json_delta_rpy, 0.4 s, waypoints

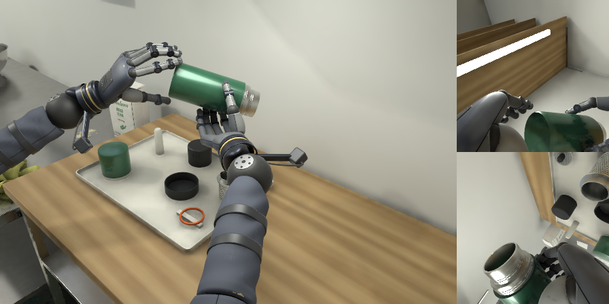R 607 197 244, 27 72 64, 20 61 -77, 65, tips 16 8 125, 21 88 125, 4 88 125, -13 85 122, -28 84 109. L 528 264 276, 96 -25 -13, 0 46 -89, 96, tips 15 12 123, 21 -104 125, 4 -106 125, -13 -103 122, -27 -97 106. Base. Camera 207 -353 533, 52 68 -52, 80 -60 2

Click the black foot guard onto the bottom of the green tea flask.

{"right": {"position": {"x": -18.1, "y": -32.0, "z": -14.8}, "rotation": {"roll": -12.8, "pitch": -13.4, "yaw": -0.1}, "grip": 0.52, "thumb": {"thumb_x": 2.5, "thumb_y": 52.0, "thumb_z": -17.0}, "index": {"index_x": -0.6, "index_y": -30.8, "index_z": -4.9}, "middle": {"middle_x": 0.6, "middle_y": -18.2, "middle_z": -3.0}, "ring": {"ring_x": 0.6, "ring_y": -9.1, "ring_z": -0.4}, "little": {"little_x": 0.0, "little_y": 0.4, "little_z": 0.0}}, "left": {"position": {"x": -1.7, "y": 8.0, "z": 11.7}, "rotation": {"roll": 13.3, "pitch": 13.2, "yaw": -2.6}, "thumb": {"thumb_x": 0.1, "thumb_y": -1.0, "thumb_z": 0.4}, "index": {"index_x": 0.0, "index_y": -1.2, "index_z": -0.4}, "middle": {"middle_x": 0.0, "middle_y": 0.9, "middle_z": 0.1}, "ring": {"ring_x": 0.0, "ring_y": -1.5, "ring_z": 0.1}, "little": {"little_x": -1.0, "little_y": -5.8, "little_z": -3.4}}, "base": {"forward": -0.3, "left": 0.0, "turn_left": 0.0}}
